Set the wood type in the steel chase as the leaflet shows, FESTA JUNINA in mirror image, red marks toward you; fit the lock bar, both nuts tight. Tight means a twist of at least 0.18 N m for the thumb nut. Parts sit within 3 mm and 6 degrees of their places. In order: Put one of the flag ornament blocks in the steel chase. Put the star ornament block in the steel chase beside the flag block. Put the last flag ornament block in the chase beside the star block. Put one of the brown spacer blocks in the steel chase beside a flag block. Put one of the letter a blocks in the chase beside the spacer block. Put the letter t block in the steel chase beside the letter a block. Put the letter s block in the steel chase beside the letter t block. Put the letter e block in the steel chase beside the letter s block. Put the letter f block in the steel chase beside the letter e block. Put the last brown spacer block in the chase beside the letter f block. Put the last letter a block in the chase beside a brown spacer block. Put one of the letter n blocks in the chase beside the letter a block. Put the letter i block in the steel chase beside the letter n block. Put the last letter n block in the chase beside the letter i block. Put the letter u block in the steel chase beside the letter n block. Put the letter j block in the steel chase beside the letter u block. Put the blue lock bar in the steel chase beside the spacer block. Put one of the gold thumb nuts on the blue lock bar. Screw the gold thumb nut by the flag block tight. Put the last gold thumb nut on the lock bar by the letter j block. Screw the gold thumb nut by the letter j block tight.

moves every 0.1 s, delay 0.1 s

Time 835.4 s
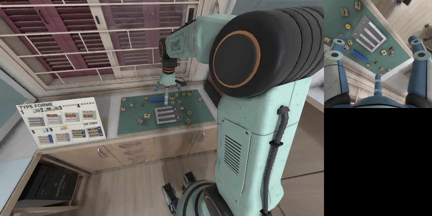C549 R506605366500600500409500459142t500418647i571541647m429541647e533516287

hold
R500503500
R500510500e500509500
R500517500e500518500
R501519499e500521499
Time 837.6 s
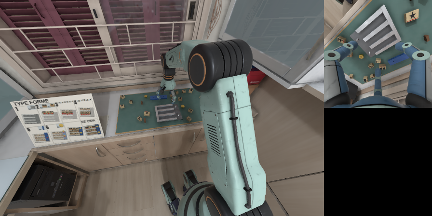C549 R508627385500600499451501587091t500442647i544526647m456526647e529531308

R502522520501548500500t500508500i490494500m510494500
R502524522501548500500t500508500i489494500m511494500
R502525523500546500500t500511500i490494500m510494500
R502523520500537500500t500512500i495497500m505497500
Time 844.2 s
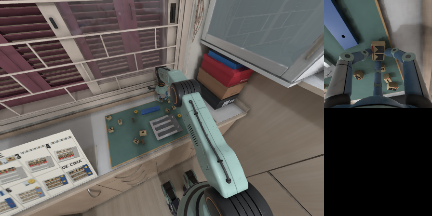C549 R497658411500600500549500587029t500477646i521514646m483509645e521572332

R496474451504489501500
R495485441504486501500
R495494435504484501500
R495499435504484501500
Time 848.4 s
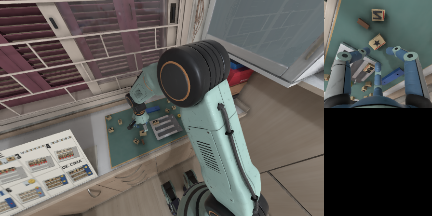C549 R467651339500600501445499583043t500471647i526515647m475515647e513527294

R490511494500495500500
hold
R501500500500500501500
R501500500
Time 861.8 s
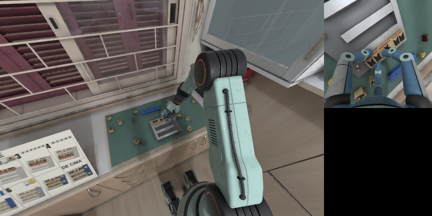C549 R505659364457589482424476561029t500477647i517510645m478513646e536538317

R498501499t500502499m502498499
R497501499t500501500m501500500
Rt500498500i502501500m498501500
R500499500t500496500i504502500m496502500
R500493501t500493500i506504501m495502500
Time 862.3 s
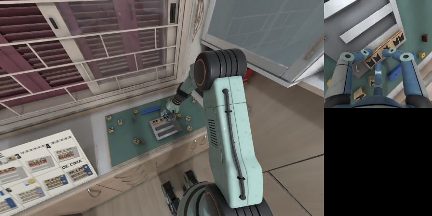C549 R505658363457589482424476560031t500476647i517510645m477514647e536538316

R500487499t500494500i506504501
R495482493499502499500t500497500i505503501m499500500
R487480485498506496500m501499500
R477480474497514490500i502501501
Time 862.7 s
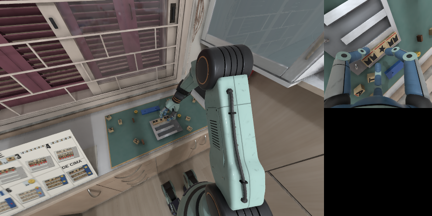C549 R503652362458589483426477563043t500470647i524514646m473516647e536535313

R469482464495522486500
R466489460496528484500
R466496459496531482500
R467500461497531483500
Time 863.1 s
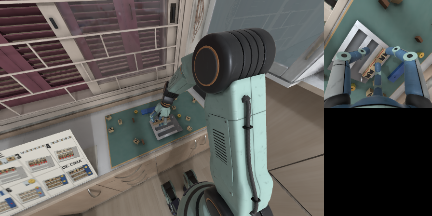C549 R491647346473596490449495586043t500470647i525515647m474515647e529524298

R467502463499531484500
R469506465501528487500
R472512468502525489500
R476516472502520492500
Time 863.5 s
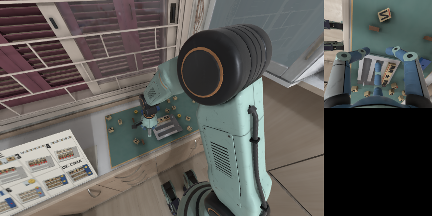C549 R477648330493600498489502599043t500470647i525515647m474515647e521521289

R483517480501513495500
R490512488500506498500
R496506495500502499500
R499501499500501500500
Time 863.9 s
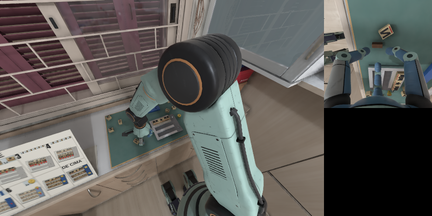C549 R471655322500600500506500600043t500470647i525515647m474515647e514523288

R500500500
hold
R501504500t500498500i502501500m498501500
R501511500500501500500
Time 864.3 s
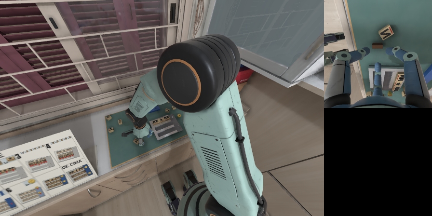C549 R471655322500600500506500600043t500470647i525515647m474515647e513524288

R501516500
R500516501
R500512500
R500506500
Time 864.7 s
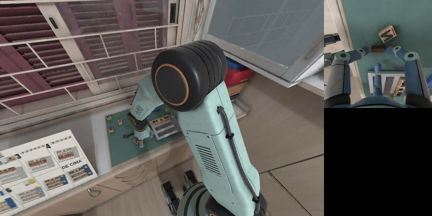C549 R471661323500600500507500600047t500468647i527516647m473516647e510527291

hold
hold
Rt500505500i496497500m504498500
Ri497498500m503498500
Rt500504499i495497499m505497499
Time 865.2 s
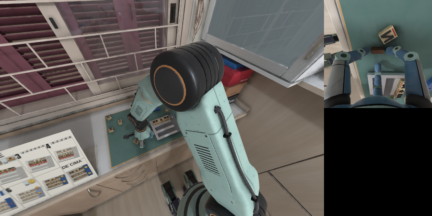C549 R471662323500600500507500600043t500471647i526515647m474515647e510527292

Rt500505500i495497500m505498500
Rt500505500m504498500
Ri496498500m504498500
Rt500498500i501500500m504497500
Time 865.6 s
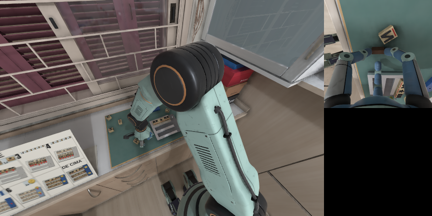C549 R471662323500600500507500600034t500475647i522513647m479512647e510527292

Rt500503499i496497498m503498499
R500500500t500504499i495496498
R501492501t500505498m502499498
R504482504m501499499
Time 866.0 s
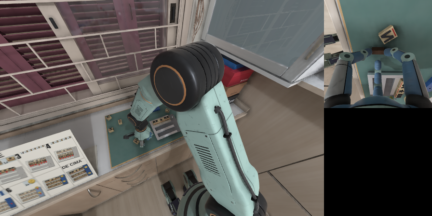C549 R471662322500600500507500600030t500476647i520513647m482510646e510527292

R511474511502501501500
R519471519503501502500t500504499i497495498
R528478527505501502500
R534489534507502502500
